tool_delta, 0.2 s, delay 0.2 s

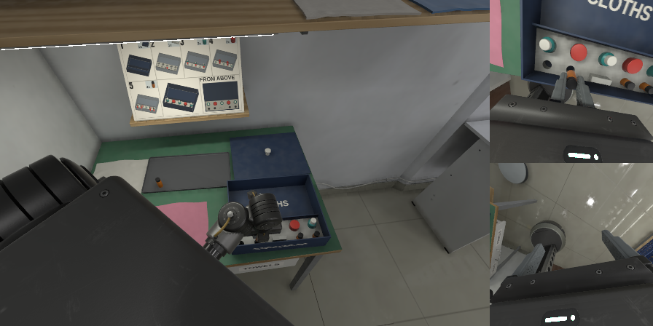R 621 421 -71, 0 100 0, 79 0 -61, 110. L 46 731 305, -2 99 13, 100 1 10, 19. Base. Head 38 50. Camera 830, 0 77 64, 100 0 0

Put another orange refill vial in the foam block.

R500500500 L497500524500500500495 B500500500
